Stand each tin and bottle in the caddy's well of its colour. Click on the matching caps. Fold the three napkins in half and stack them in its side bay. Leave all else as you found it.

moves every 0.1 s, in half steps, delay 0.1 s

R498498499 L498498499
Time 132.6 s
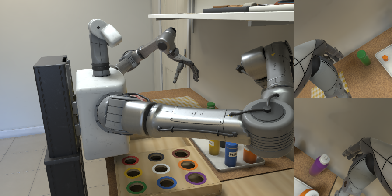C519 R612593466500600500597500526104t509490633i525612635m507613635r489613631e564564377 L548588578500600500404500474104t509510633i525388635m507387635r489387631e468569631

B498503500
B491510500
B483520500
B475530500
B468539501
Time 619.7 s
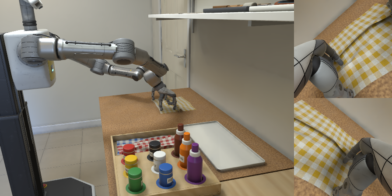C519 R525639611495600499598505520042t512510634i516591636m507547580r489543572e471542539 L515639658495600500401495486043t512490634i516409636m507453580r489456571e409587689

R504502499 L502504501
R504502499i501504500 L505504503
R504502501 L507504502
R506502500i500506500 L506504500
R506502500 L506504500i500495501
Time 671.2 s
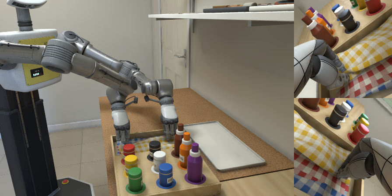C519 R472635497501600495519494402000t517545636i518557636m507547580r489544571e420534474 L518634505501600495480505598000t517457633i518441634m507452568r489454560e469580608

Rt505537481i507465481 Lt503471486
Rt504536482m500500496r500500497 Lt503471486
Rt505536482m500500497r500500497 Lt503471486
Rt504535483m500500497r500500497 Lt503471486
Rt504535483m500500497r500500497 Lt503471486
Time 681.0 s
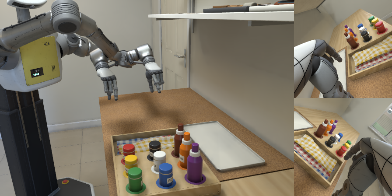C519 R456593532509597477539476411060t510499634i516603635m507547580r489544571e423501500 L506593553510597477462525589061t510501634i516397635m507453580r489456572e460572666

hold
hold
hold
hold
hold
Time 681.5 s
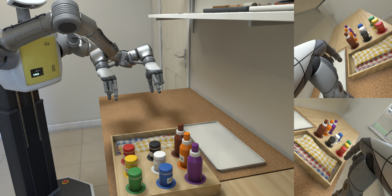C519 R456593532509597477538476411060t510499634i516603635m507547580r489544571e423501500 L506593553510597477462525589061t510501634i516397635m507453580r489456572e460572666

hold
hold
hold
hold
hold
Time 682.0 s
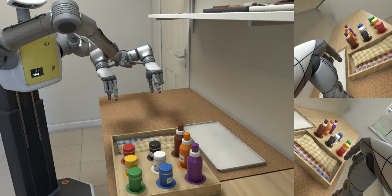C519 R456593532509597477539476411060t510499634i516603635m507547580r489544571e423501500 L506593553510597477462525589061t510501634i516397635m507453580r489456572e460572666

done
